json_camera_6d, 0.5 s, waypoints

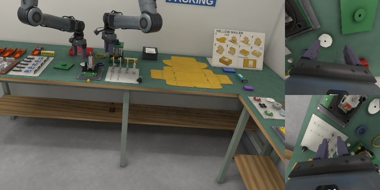R -221 -284 1489, -11 86 51, -69 -43 58, 30. L -445 -281 1616, -9 85 51, -86 -32 38, 73. Base. Camera 1501, 9 -85 -51
{"right": {"position": [-0.221, -0.284, 1.489], "rotation": [-0.711, 0.288, -0.641, -0.694, -0.431, 0.577], "gripper": 0.030}, "left": {"position": [-0.445, -0.281, 1.616], "rotation": [-0.494, 0.407, -0.768, -0.865, -0.323, 0.385], "gripper": 0.073}, "base": [0.000, 0.000, 0.000]}

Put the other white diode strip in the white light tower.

{"right": {"position": [-0.094, -0.254, 1.518], "rotation": [-0.204, 0.485, -0.851, -0.975, -0.178, 0.132], "gripper": 0.030}, "left": {"position": [-0.419, -0.265, 1.624], "rotation": [-0.494, 0.410, -0.767, -0.865, -0.322, 0.385], "gripper": 0.073}, "base": [0.000, 0.000, 0.000]}
